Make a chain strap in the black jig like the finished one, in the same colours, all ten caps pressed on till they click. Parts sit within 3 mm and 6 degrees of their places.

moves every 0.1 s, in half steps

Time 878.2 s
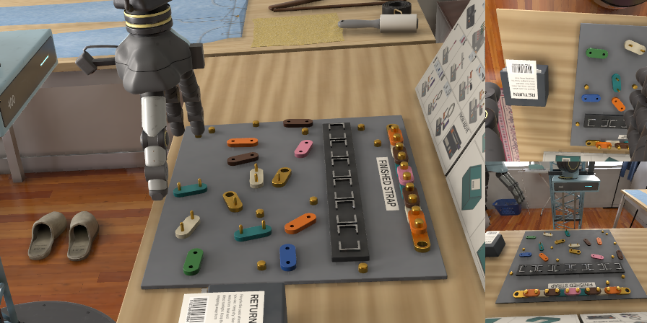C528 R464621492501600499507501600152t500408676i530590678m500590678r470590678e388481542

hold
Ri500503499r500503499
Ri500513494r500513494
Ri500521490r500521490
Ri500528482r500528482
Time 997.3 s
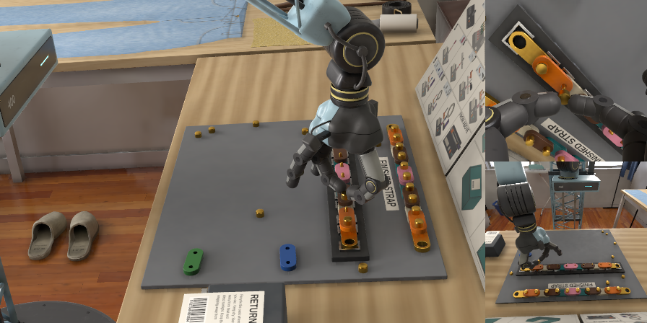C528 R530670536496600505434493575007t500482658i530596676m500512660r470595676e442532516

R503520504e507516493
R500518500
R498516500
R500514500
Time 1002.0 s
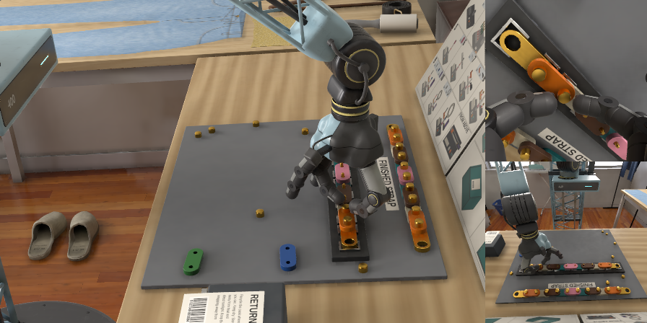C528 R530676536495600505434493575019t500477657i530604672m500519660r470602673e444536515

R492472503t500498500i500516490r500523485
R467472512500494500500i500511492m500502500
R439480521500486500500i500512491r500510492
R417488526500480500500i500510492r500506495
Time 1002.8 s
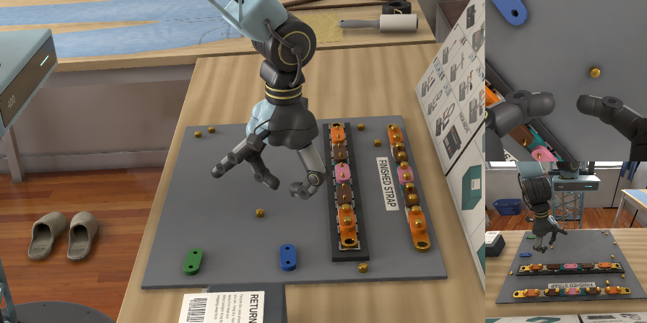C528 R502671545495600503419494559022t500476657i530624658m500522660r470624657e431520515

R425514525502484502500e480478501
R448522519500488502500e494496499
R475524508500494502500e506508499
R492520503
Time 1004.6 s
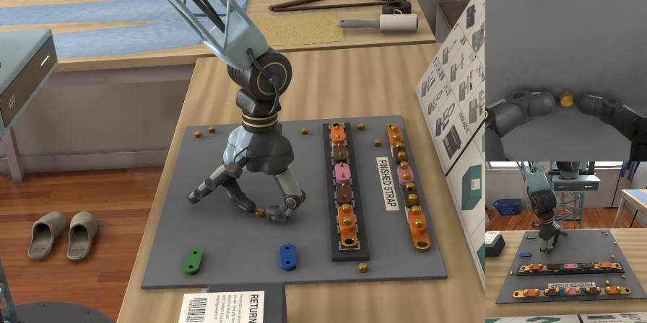C528 R493684548494600504415493553022t500476657i530623658m500522660r470624657e434523515

hold
Rt500502500m500498500
Rt500505500m500495500
hold
Rm500495500
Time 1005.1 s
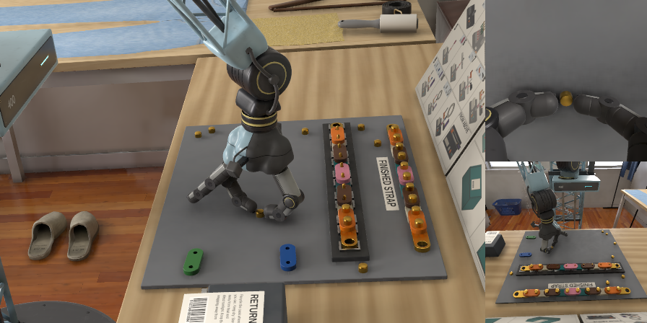C528 R493684548494600504415493553015t500480657i530623658m500518660r470624657e434523515

Rt500503500m500495500
Rt500503500m500495500
Rt500503500m500495500
Rt500499500m500499500
Rt500504497i500499500m500492495r500497502
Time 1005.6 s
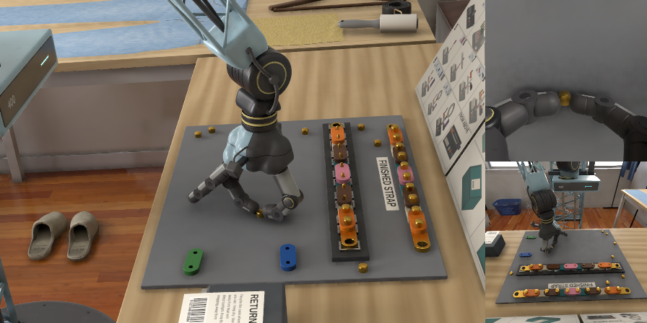C528 R493684548494600504415493553009t500482658i530623658m500514661r470624657e434523515

Rt500509494i500496503m500483489r500493506
R500498500t500514492i500493506m500478485r500493506
R500484500i500493505m500479487r500492506
R502466500500498500500t500515492i500494504m500478487r500492506
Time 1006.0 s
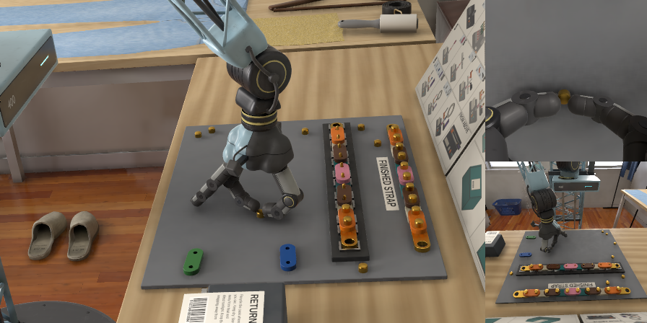C528 R493683548494600504415493553006t500482657i530615666m500512659r470617663e433522516

R514444500500488500500i500495504r500492506
R532430497500478500500t500515491i500492505m500478486r500492505
R562438495500470500500i500492505r500492505
R586458495500466500500i500495503r500492505
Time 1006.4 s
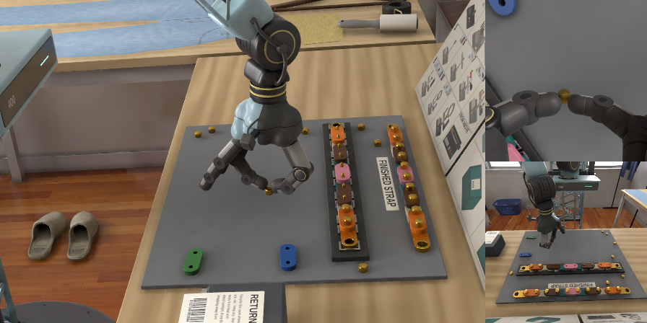C528 R500670548494600503409494541006t500482658i530606671m500512660r470607670e429519515

R603480495500464500500i500495502r500492505
R607494494500464500500i500496502r500492504
R600502493500468500500e549566492
R590506495500472500500i500495502e546562496
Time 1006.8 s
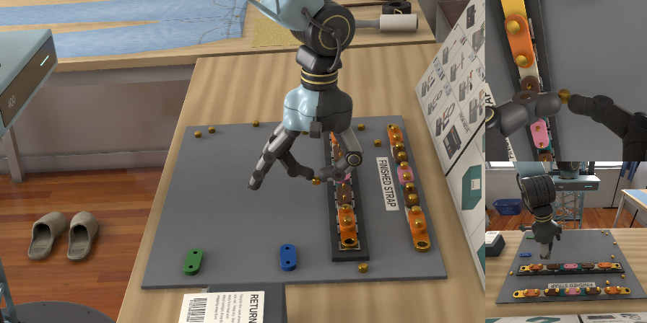C528 R521667546493600501402493517006t500482658i530601674m500512660r470598675e438530514

R566510495500480498500r500496501
R540512497500488498500
R518510499i500497501
R508506499
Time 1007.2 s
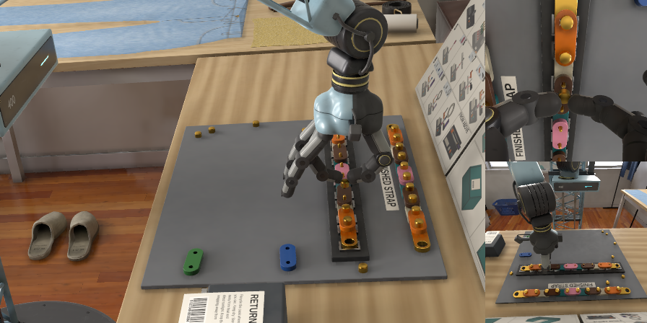C528 R531669546493600501400492506006t500482658i530596675m500512660r470594676e444538514

hold
hold
hold
R496506501
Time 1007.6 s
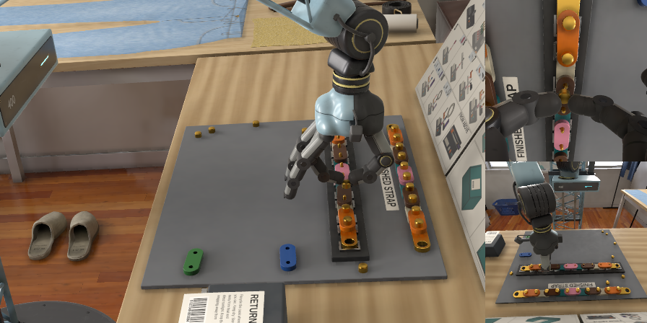C528 R531670546493600501400493507006t500482658i530595676m500512660r470594676e444538514

R494512501
R494518501
R498518498
R500516500
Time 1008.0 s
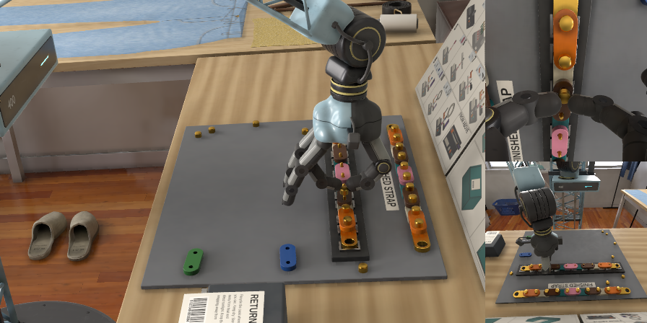C528 R530673546493600501400493507006t500482658i530595676m500512660r470594676e444539514

R500514500
hold
hold
hold
R500506500
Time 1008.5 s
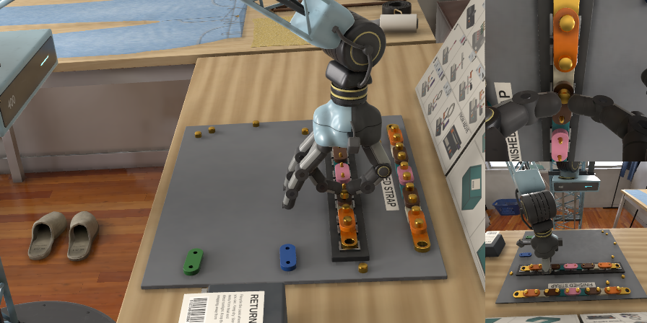C528 R530675546493600501400493507006t500482658i530595676m500512660r470594676e445540514

R500512500
R500520500
R500524500
R500530500
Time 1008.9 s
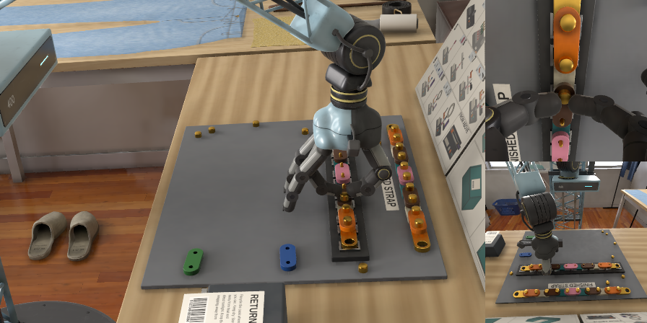C528 R530676546494600500400494507007t500483657i530595676m500513659r470594676e446541514

R500534500
R498532498
hold
R498516498
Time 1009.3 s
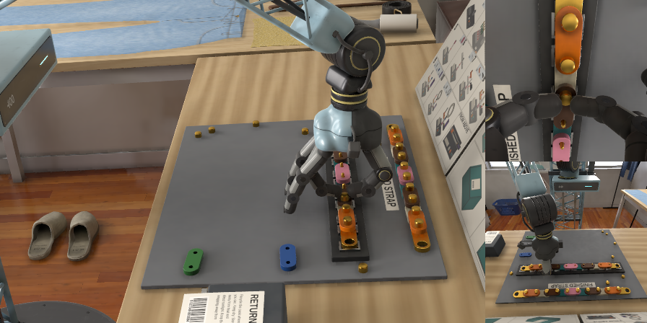C528 R530677546494600500400494507008t500483655i530595676m500514657r470594676e446541514

R498504498
R498502498
hold
hold
hold
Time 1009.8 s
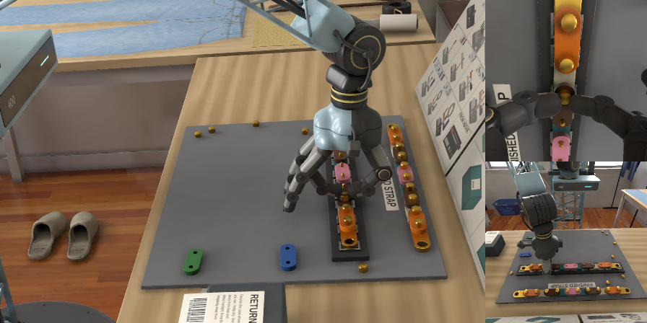C528 R530676546493600501400493507007t500483657i530595676m500513659r470594676e446541514

R498500498
R498494498
hold
R500496500
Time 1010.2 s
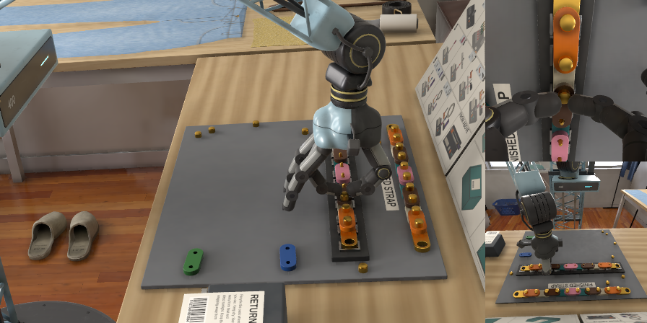C528 R530676546493600501400493507006t500482658i530595676m500512660r470594676e445540514

hold
hold
hold
R500502500t500508496m500488493
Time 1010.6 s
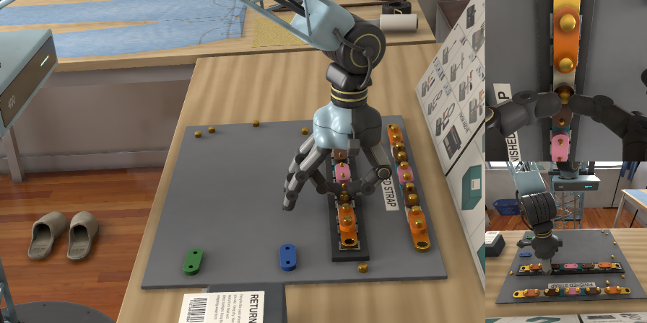C528 R530675546493600501400493507006t500482658i530595676m500512660r470594676e445540514

Rt500500499m500499500
Rt500499500m500501500
hold
Rt500498500m500502500
Ri500502499m500502500r500502499
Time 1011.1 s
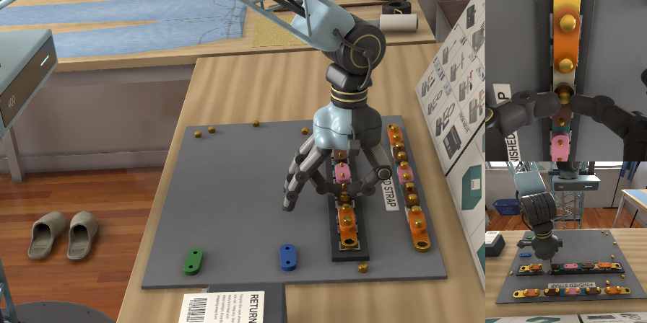C528 R530676546493600501400493507008t500481658i530595676m500513660r470594676e446540514

Rt500495500i500511495m500506500r500511495
R500498500t500494500i500520489m500508500r500520489
R499486504t500495500i500520488
R498472514500504500500i500516489m500505500r500516490
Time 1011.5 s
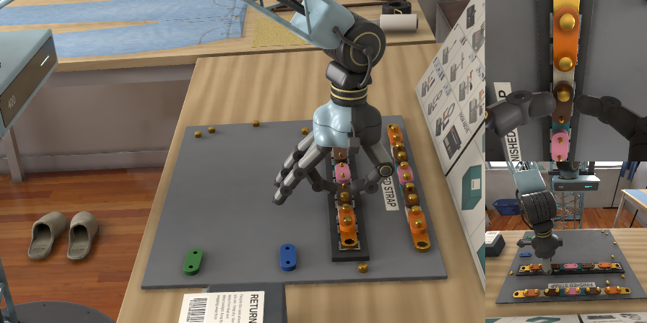C528 R530674546493600501400493507021t500476658i530614666m500520660r470612666e445540514

R495472543500514500500t500499500i500512491r500512492
R490484573500526500500i500508493r500510492
R487492591500534500500i500505496e518476544
R488496595500538500500r500504497e520478547
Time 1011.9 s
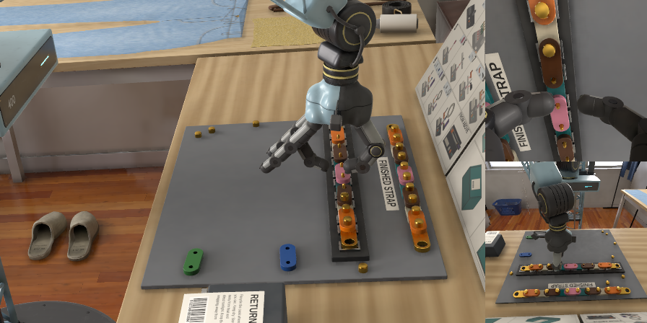C528 R528671561494600502404493526023t500475657i530622660m500522660r470620661e447534521

R486498596500538500500i500504496r500505496e523478553
R487500600500538500500i500502498e522478559
R487500600500538500500r500501499e523480561
R488500597500538502500i500503497
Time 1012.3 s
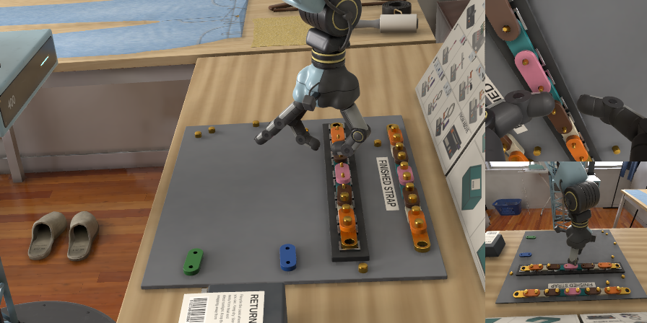C528 R526671582495600503415494552023t500475658i530622659m500522660r470623658e451529533

R488498597500538502500r500501499
R487500600500538500500
R486500598500538500500
R486498598500538500500
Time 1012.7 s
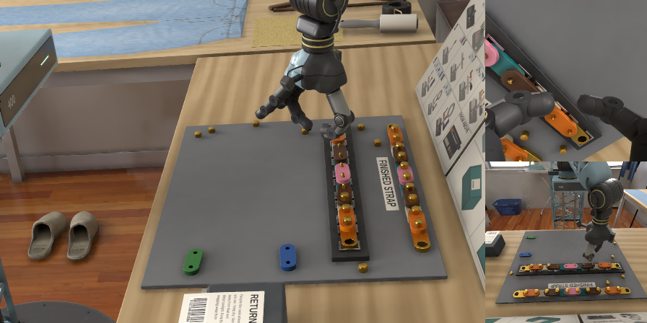C528 R523671602495600505432493573023t500475658i530622659m500522660r470623659e456525547

R488500597500538500500
R486502598500536500500
R488508593500536500500
R488514585500532500500
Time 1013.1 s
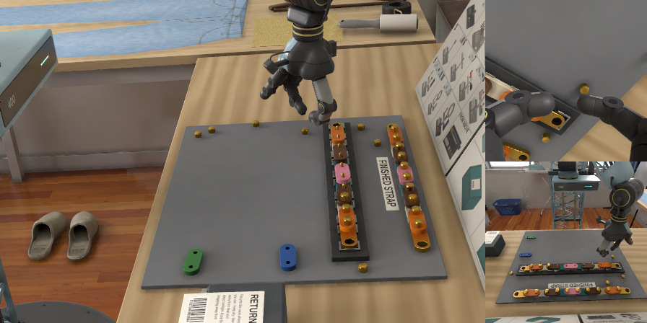C528 R521672622497600506454494589023t500475658i530622659m500522660r470623659e459522563

R492522558500522500500
R495526531502512500500
R498520511502506500500
R499508504
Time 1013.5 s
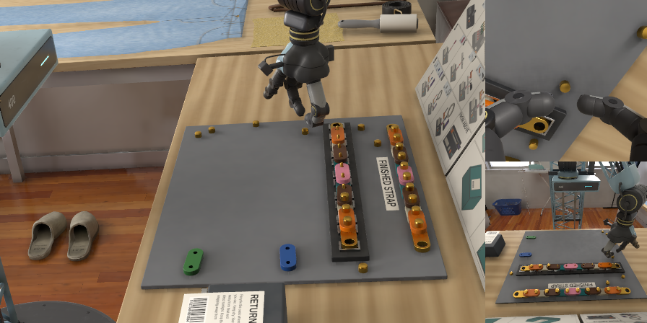C528 R520676629497600506462493592023t500475658i530622659m500522660r470623659e461524571

hold
R500500500
hold
hold
R500514498
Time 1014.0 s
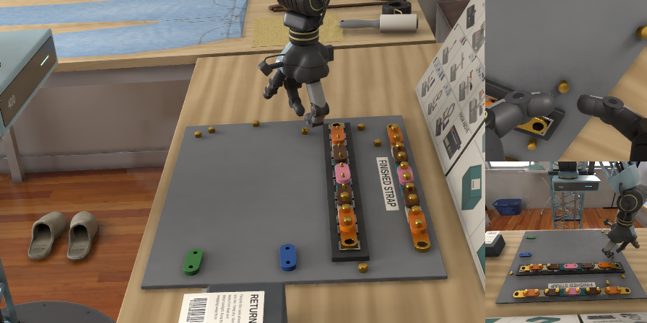C528 R520676629497600506462493592023t500475658i530622659m500522660r470623659e461524571

R500530498e512520498
R500538498e516524499
R500534500e515520504
R500520500e509512505
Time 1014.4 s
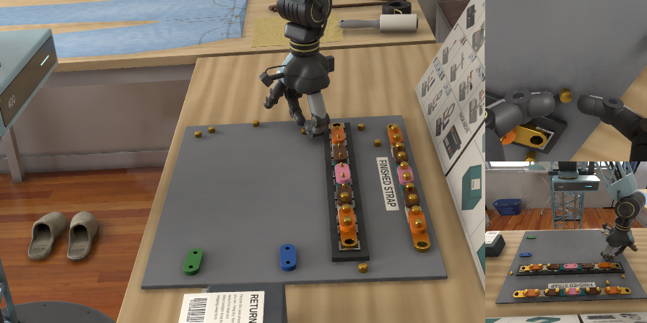C528 R520683629497600506462493592023t500475658i530622659m500522660r470623659e464529571

Re502504502
hold
hold
hold
Rt500502500i500502498m500498500
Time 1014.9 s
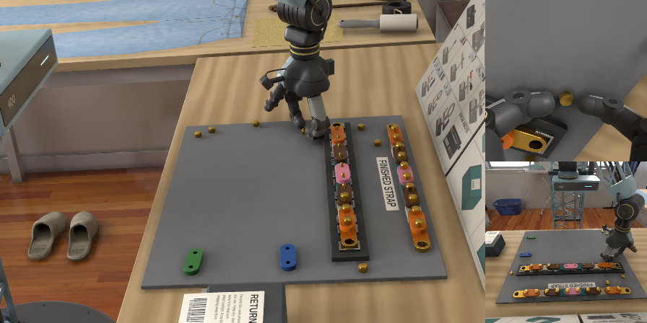C528 R520684629497600506462493592023t500475658i530622659m500522660r470623659e465529571

Rt500505500m500495500
hold
Rt500504500i500503497m500495500
Rt500503500m500495500
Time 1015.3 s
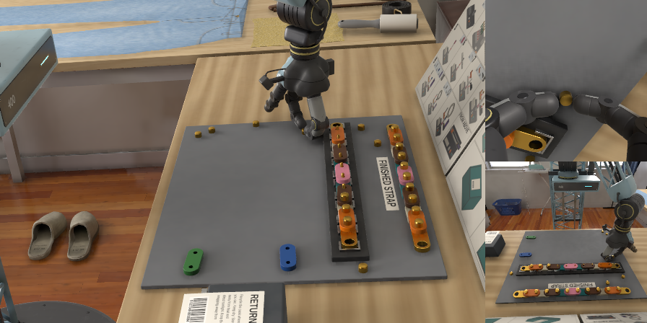C528 R520684629497600506462493592014t500480658i530621660m500517660r470623659e465529571

Rt500503500m500495500
Rt500503500m500495500
Rt500504500m500495500
Rt500504497i500502498m500492495r500500499
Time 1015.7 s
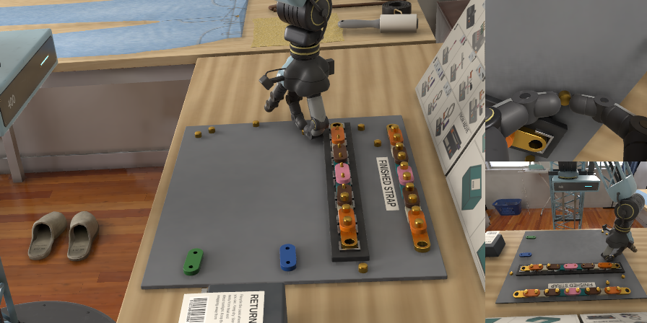C528 R520684629497600506462493592008t500482658i530621660m500513661r470623659e465529571

Rt500509494i500499501m500484490r500497502
R500498500t500513491i500495504m500478484r500493505
R500486500i500493506r500493505
R500468500500498500500t500515491i500492506m500477485r500495504
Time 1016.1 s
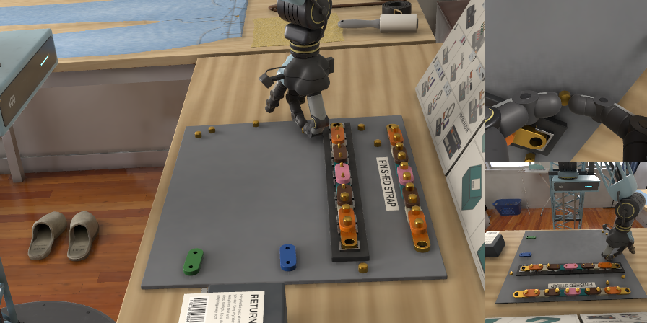C528 R520682629497600506462493592007t500482658i530616665m500513660r470610669e464529571

R503448495500490500500i500493505r500498501
R512434490500482500500i500495503
R534436474500474500500r500499500
R552450459500468500500i500501499r500495503
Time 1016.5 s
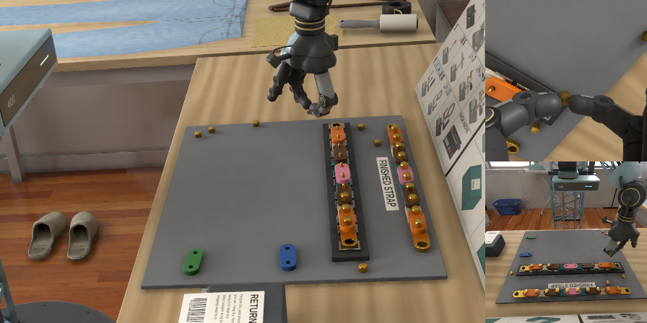C528 R524669625497600506449493586007t500482658i530604673m500513660r470608670e460524566

R561476451500468500500r500493504
R559496451500472500500
R545510466500482500500r500495502
R527514479500490500500r500496502
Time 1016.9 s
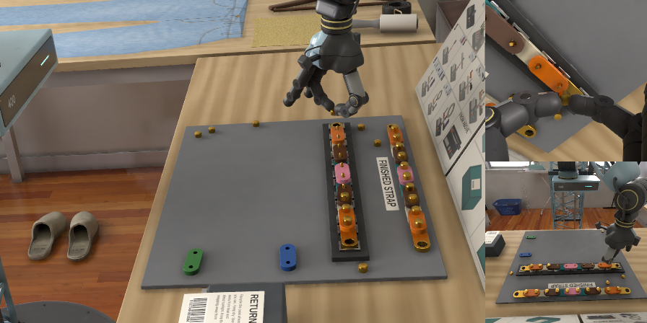C528 R535668617495600505435493576007t500482658i530603673m500513660r470601674e462530559

R511510492r500496502
R505504495r500495502
hold
hold
hold
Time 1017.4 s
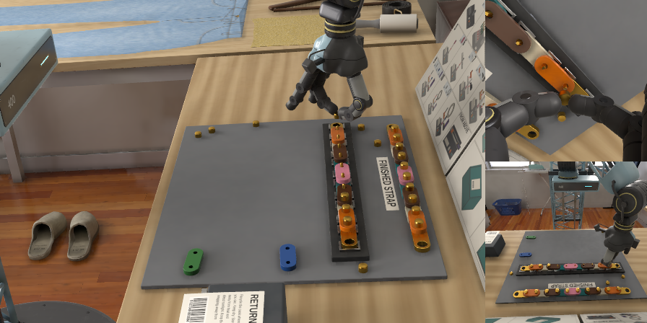C528 R536670616496600505434493575007t500482658i530603673m500513660r470595676e463531558

R498508502
R498518502
R498522502
R498520502
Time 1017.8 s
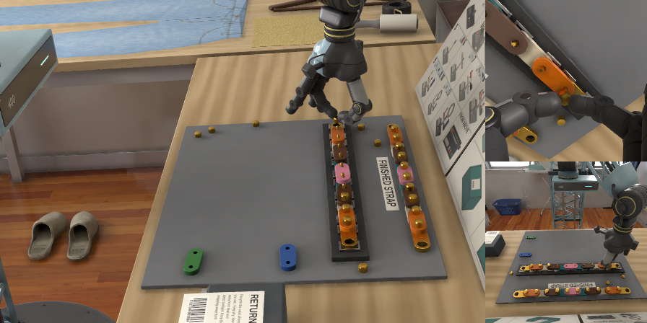C528 R535672616496600505434493575007t500482658i530603673m500513660r470595676e464533559

R498516500
R500514500
hold
hold
